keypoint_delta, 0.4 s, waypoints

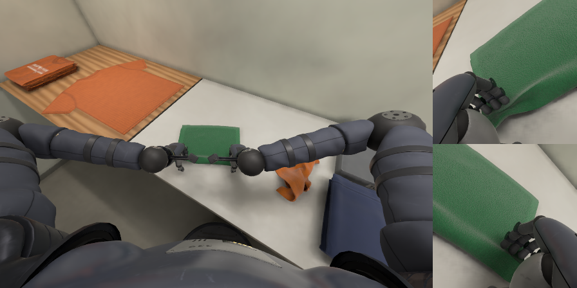R 67 538 289, -7 100 -1, 3 1 100, 54, tips 15 12 124, 21 81 125, 4 81 125, -13 82 121, -28 84 109. L -138 539 296, 7 100 -2, -3 -1 -100, 54, tips 14 -12 124, 21 -81 125, 4 -82 125, -13 -82 121, -27 -84 109. Base. Head 6 54. Camera 564, 0 81 58, 100 0 0

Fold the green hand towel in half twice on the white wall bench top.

R500500489499500496500500505t500500500i500500500m500500500r500500500l500500500 L499500485501500495501500504t500500500i500500500r500500500l500500500 B500500500
